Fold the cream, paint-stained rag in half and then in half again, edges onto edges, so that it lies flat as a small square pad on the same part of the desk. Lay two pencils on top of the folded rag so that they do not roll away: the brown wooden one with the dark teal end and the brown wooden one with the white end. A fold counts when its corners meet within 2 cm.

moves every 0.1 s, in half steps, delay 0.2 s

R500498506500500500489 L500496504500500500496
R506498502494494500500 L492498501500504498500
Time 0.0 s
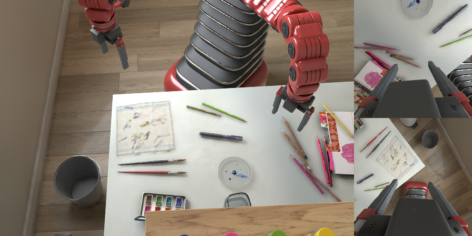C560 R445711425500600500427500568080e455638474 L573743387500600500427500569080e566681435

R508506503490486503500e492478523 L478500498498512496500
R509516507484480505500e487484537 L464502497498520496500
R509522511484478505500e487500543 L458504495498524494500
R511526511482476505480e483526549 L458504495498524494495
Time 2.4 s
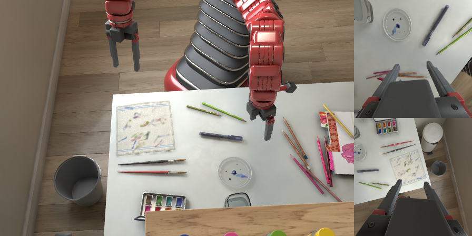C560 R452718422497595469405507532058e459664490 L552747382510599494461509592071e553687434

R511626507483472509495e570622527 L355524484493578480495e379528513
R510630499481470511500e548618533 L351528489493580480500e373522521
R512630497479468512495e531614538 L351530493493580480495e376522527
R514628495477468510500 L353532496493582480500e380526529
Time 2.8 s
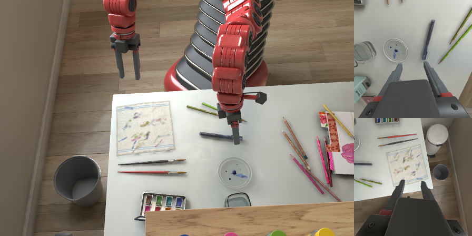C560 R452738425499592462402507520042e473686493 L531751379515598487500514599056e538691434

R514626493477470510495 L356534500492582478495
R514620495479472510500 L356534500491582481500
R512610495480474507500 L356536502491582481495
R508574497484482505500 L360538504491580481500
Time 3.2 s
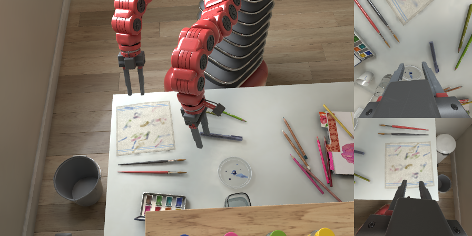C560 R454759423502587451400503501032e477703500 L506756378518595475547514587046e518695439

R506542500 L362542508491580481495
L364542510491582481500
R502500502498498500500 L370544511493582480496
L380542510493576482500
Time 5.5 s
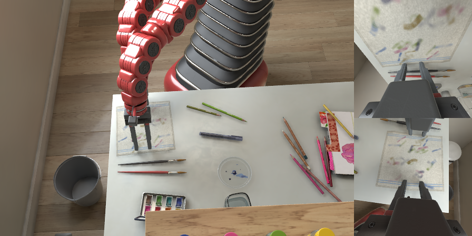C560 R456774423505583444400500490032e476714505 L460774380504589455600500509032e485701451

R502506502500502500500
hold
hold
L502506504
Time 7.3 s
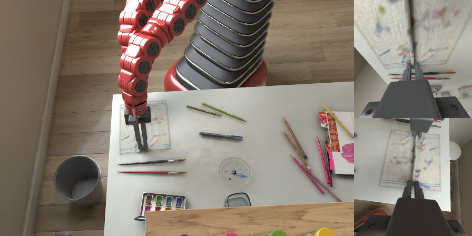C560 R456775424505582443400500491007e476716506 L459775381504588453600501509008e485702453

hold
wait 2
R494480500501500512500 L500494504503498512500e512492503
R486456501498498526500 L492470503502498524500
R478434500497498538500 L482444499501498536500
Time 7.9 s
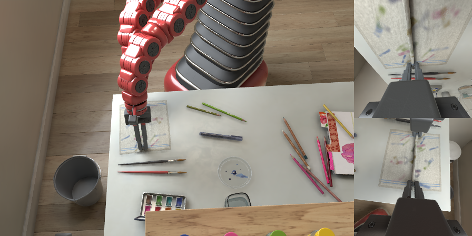C560 R456775424505583444400500491007e476716506 L459775382503588453600501509008e485702453

R474424500495498542500 L474426498497500542500
R466424498495500544500 L460422501497502544500
R456428497497500544500 L452428499497502544500
R444432496497502544500 L444434500497500544500
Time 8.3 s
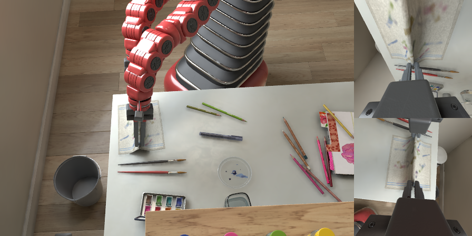C560 R452765423489581442403480490007e484714506 L456767381487587453597520510008e496705452

R440436496495500544500 L438434498497500544500
R442436496495500542500 L440436496497500542500
R446440498495500540500 L448442496497500538500
R464458499496502528500 L466460496496500528500
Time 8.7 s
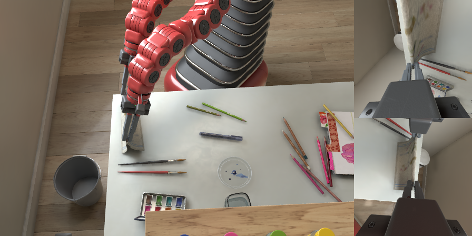C560 R443754423469574441411456491007e489713506 L447756381466580451589544509008e504706450

hold
R494494502
L498496504
hold
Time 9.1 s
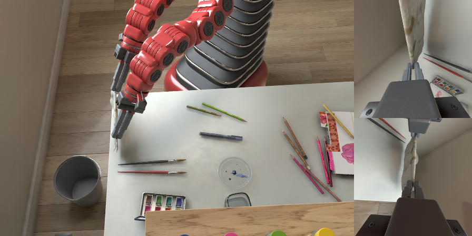C560 R437748422458568439418443492007e490713506 L441750380454574450582557509008e507707449

R500498502
hold
hold
L498500502
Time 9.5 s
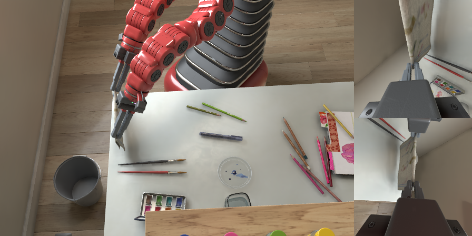C560 R437748422458568440419443492007e490714506 L441749380454573450582557509008e508707449

hold
hold
hold
hold
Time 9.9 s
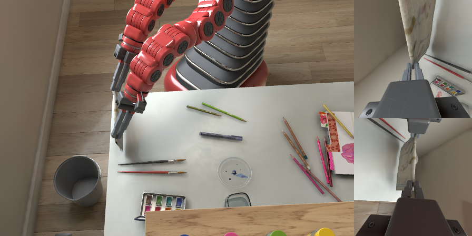C560 R437748422458568440418443492007e490714506 L441750380454573450582557509008e507707449

hold
hold
hold
R518512505500500504500 L518510505498500504500
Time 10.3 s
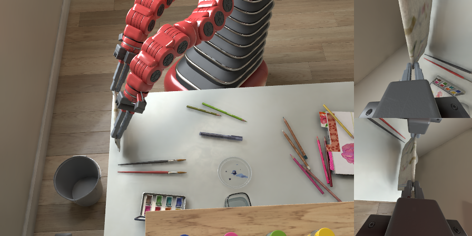C560 R437748422458568440418443492007e490714506 L441750380454573450582557509008e507707449

R538528505501500508500 L541522507499500508500
R559540508499500512500 L563534508499500512500
R571540507497500514500 L571534509499500516500
R575540509497500514500 L575536509497500516500
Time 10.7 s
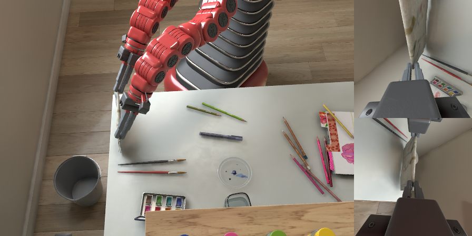C560 R440751423456567440420441492007e492715507 L444752381452572450580559508008e511709450

R577540511499500514500 L573536511497502516500
R573542511499500514500 L573544509499502512500
R571546509499500512500 L569544507499500512500
R569550509499498510500 L569548509499500510500
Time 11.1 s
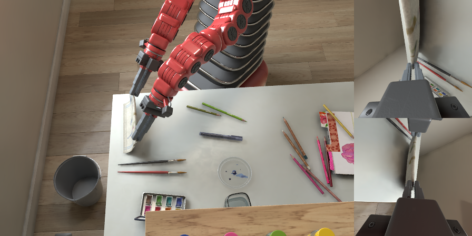C560 R453758424451562439425434493007e501721512 L457759382446567449575566507008e526718452

R567550509499498508500 L567550509499500508500
R563548510498500506500 L563548508499500508500
R559546508498500506500 L557544508498500506500
R540530505 L538530505
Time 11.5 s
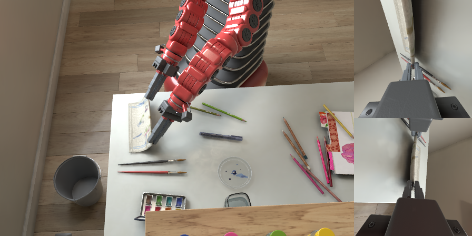C560 R464767425447559439429430493007e507726516 L468767383442564449571570507008e538724456

L520514505500500502500
L506502502
hold
hold
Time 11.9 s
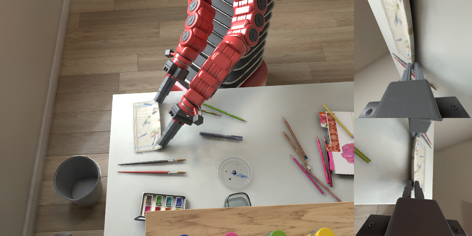C560 R471772425446557438431428493007e510729517 L474772383441562449569572507008e544728459

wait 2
R500496502500500500509 L500496502500500500508
R500494502 L500494502
R502490506 L502490504
R507486510 L509486509
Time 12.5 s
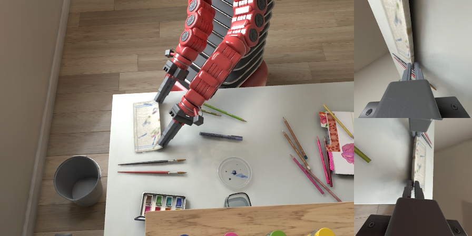C560 R471772425446558438431428493007e510729518 L474772383441562449569572507010e544728459

R514472523 L515472519
R510456533502500496500 L520462529502498500504e537482509
R481448537507500483500 L513464535514484501500
R444450532514502471500 L503476536530468500505
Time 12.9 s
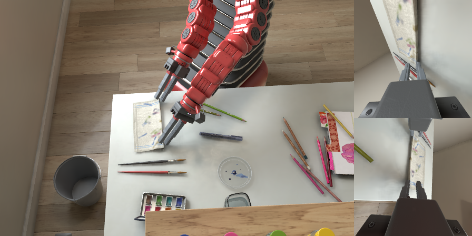C560 R472769427447558438431428493016e511728519 L476770385441562449569572507019e546727460

R412454528517502461500e459432461 L486486535542452501500
R401458523519500457500 L480494531550444498504
R399458521521500456500 L478496534552440498500
R399454521519498457500 L478498534552440498504
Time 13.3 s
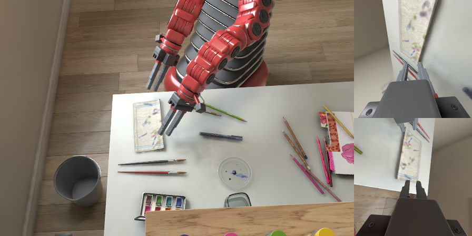C560 R463762433457570444420441488016e511721519 L476766391450571450566569531028e547724460

R401456521519498457500 L476496536554440498500
R399456521519498457500 L472498536554440498505
R397456521521500456500 L473498538554440498500
R399456523521500456500 L472498536554440498500
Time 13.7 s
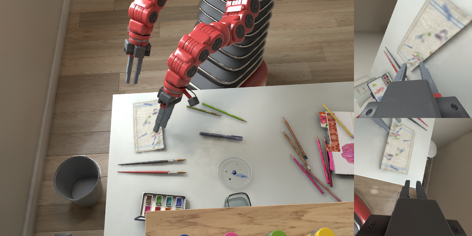C560 R447755436477584452408465483016e495711509 L473766396466585459548553570037e533721458

R401458523521500456500 L470500532554440498500
R408460525517500461500 L468502524554440498500
R435474523514500473500 L467512516554440496500
R467486518 L463514511550446498503
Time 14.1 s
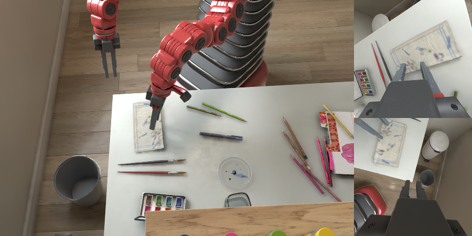C560 R431749438498593462403490480016e467700501 L468767401478595478518527595038e518714452

L474508506534462498500
hold
hold
L500498502500498500500
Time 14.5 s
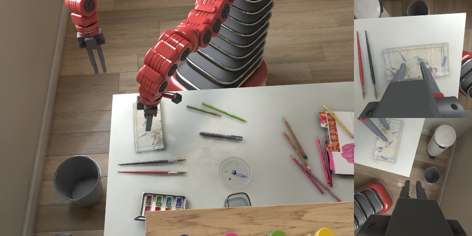C560 R424746441507594467402500480016e450694501 L463770402483599498490501600038e505705444

hold
hold
hold
hold
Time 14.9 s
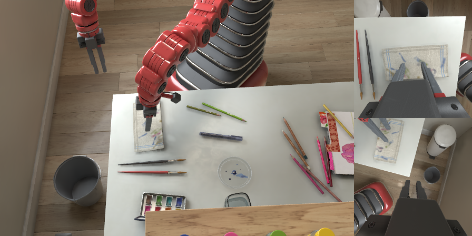C560 R424746441507594467402500480016e450694501 L462769402483599498489500599041e504704443

hold
hold
L502496500
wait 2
L498514504500502500500
L495532508
L495538508
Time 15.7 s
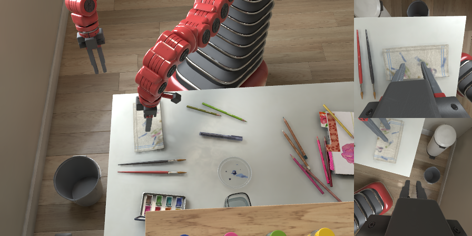C560 R424746441507594467402500480016e450694501 L462769402483599498489500599041e504704443

L498532504
L502518504
hold
L502502502500500500497
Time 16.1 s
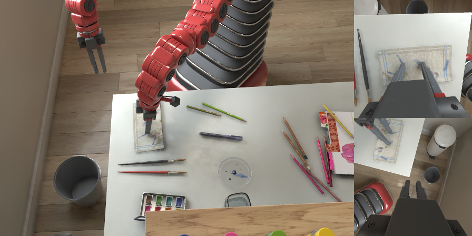C560 R424746441507594467402500480016e450694501 L462775402483599498490500599041e503706443

hold
hold
hold
hold
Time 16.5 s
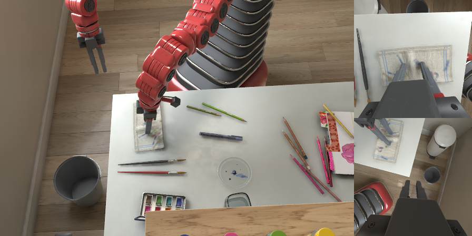C560 R424746441507594467402500480016e450694501 L462775402483599498490500599038e503707444

hold
L502504502500500500496
L504506504502500500490
L504506504502500500490
L506506504502500500490
L506506504502500500490
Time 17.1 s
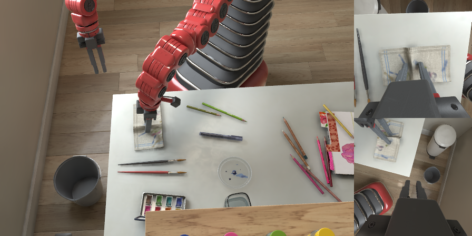C560 R424746441507594467402500480016e450694501 L462775402483599498490500599025e503707444

L508506503500500500491
L508506503500500500493
L508506503500500500495
L508506501
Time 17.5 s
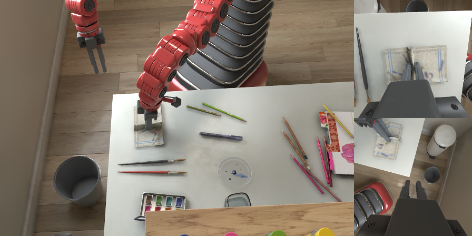C560 R424746441507594467402500480016e450694501 L462775403483598498490500599007e504707443

L508506501
hold
hold
hold
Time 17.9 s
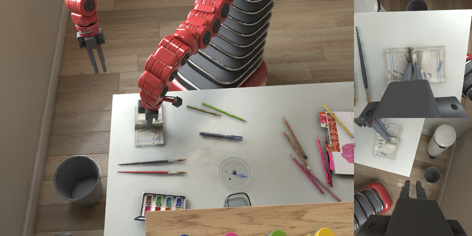C560 R424746441507594467402500480016e450694501 L463775403482598498490500599004e505707444

hold
L506480494492500499500
L505454484480500497500
L504430472470500496500
L504422468464500495500
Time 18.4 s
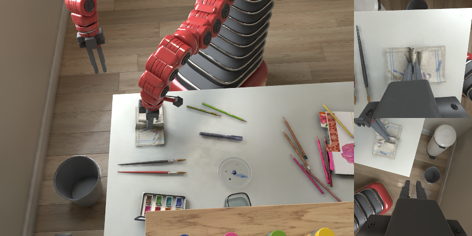C560 R424746441507594467402500480016e450694501 L464775402483598497490502599004e505708444

L503428460456500495500
L503438452450500496500
L506446443443500494500
L504450442441500494500
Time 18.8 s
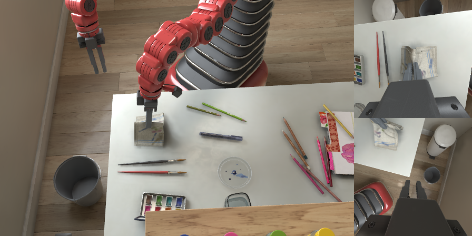C560 R424746441507594467402500480016e450694501 L464763396485596475490524597004e506708448

L506452439439500494500
L504450442439500494500
L505454452439500494500
L502462466443500494500
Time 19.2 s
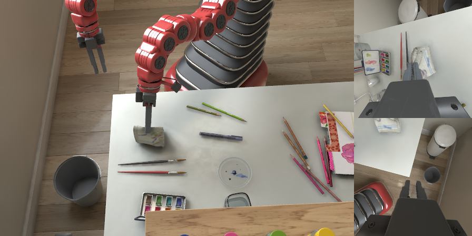C560 R424746441507594467402500480016e450694501 L465755386488583445491554584004e508711455

L500490498454500495500
L496520530466502496500
L496534558476502498500
L495536577484500499500
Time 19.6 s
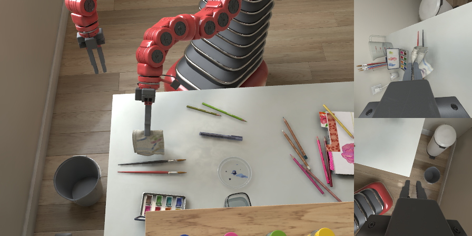C560 R424746441507594467402500480016e450694501 L465751382491564423494576564004e511717462

L494530585
L494530589
L492534585
L494542581500500500500
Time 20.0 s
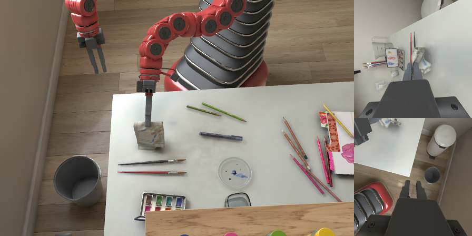C560 R424746441507594467402500480016e450694501 L465757394491557418494582557004e514725472

L497552576
L495554575
L493552573
L495548567
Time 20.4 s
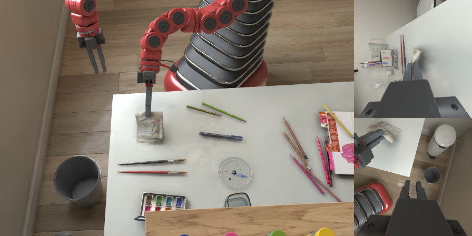C560 R424746441507594467402500480016e450694501 L463764407491556418494582557004e515731481

L497532546
hold
L501502508
hold
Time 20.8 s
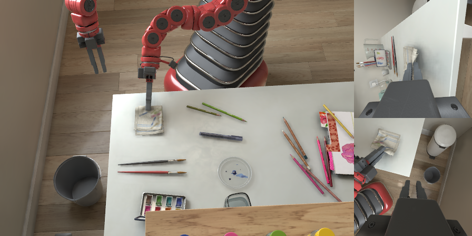C560 R424746441507594467402500480016e450694501 L462772417491556418494582557004e516735489

hold
L500496502500500500514
L500494502
L500490506
L503486510
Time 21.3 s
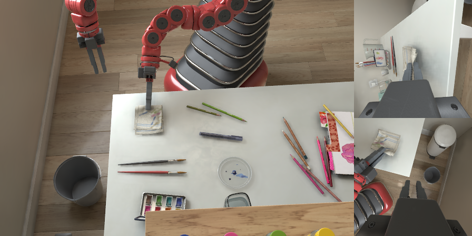C560 R424746441507594467402500480016e450694501 L462772418491557418494582557012e516735489

L511470519500496502500
L525452520502490506504
L556440492505474518500
L585436454508458529504
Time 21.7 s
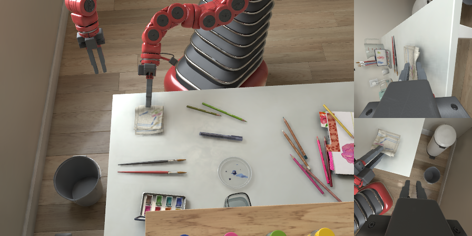C560 R424746441507594467402500480016e450694501 L463769419491557418493582557021e516735490

L611442422511444537500
L624446413511440541503
L634454416511440539500
L641462426511444537503
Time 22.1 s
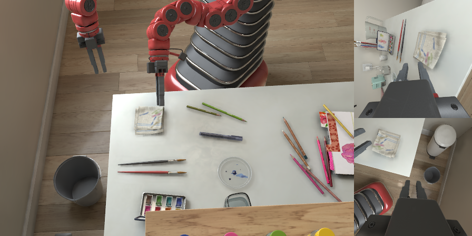C560 R424746441507594467402500480016e450694501 L477759412501560420467575557028e520731487

L648472433511446535500
L652480439510448533500
L654486443510448533500
L657492447510448533505
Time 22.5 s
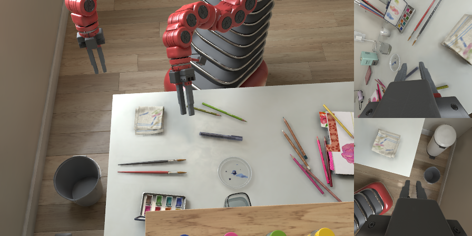C560 R424746441507594467402500480016e450694501 L500754399511567427435560546032e526728480

L657502451510448533500
L657508453510448533503
L657512457510450533500
L658516461510450533503
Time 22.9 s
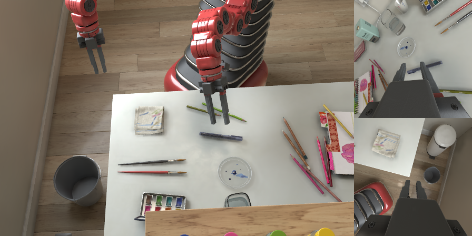C560 R424746441507594467402500480016e450694501 L526753390518575436413543526039e533726473

L658524473510448533500
L657532483511446535503
L658540495511444535500
L653544503511446535500
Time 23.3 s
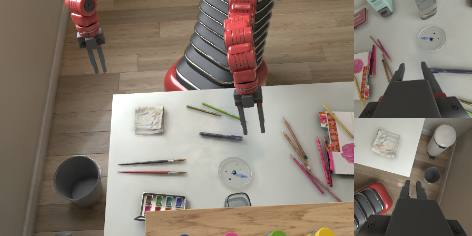C560 R424746441507594467402500480016e450694501 L553757383520583447403524501045e542724464

L637542508508452531500
L613536510508460526500
L573520507503474516500
L534508504503488508503
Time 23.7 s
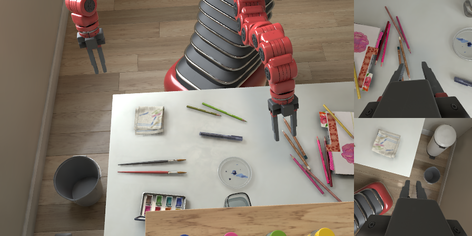C560 R424746441507594467402500480016e450694501 L578765383517589458404505472046e555722457

L510502503500496502500
L502498504
hold
L500496502500500500500
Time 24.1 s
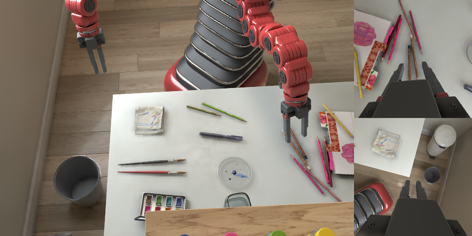C560 R424746441507594467402500480016e450694501 L584767383515591461407500464049e561721455

hold
hold
L468490498502514500500
L433484491504528498500
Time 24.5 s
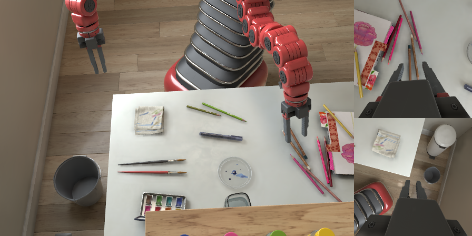C560 R424746440507594467402500480016e450694501 L585767383515591461407500464049e561721455

L393474484506546496500
L366472481508556493500
L352470482510562493500
L347470485510564493500
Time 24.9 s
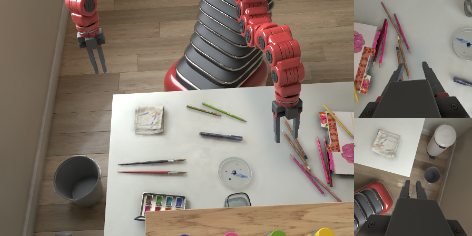C560 R424746441507594467402500480016e450694501 L573764381510591461402503480049e558720454

L345472489510566495500
L343478497510564495500
L342484505510564495500e424476473
L342488509510562493500
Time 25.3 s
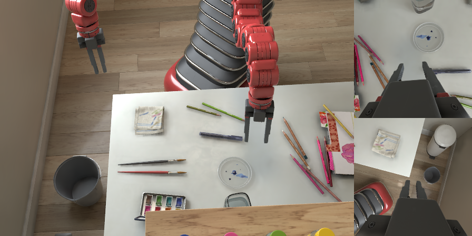C560 R424746440507594467402500480016e450694501 L548760379500593464402507517049e548716449

L343490513508562493500
L343492517508562495500
L345500525510564495500
L348506529510564495500
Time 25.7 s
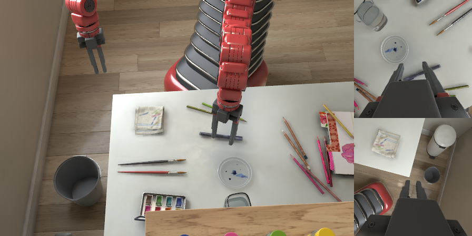C560 R424746441507594467402500480016e450694501 L521759380492595471415509552049e535712445

L348506533510564493500
L348512537510564493500
L349518543510564495500
L353522547510566495500
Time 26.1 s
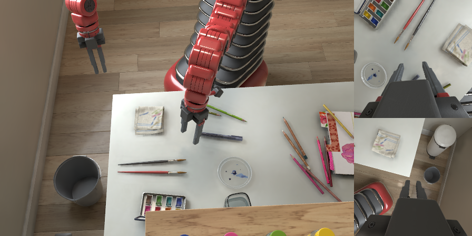C560 R424746441507594467402500480016e450694501 L495760384486597481440507580049e522708442

L357526552510566495500
L361526552508566495500
L377528551508560495500
L399522543506550496500
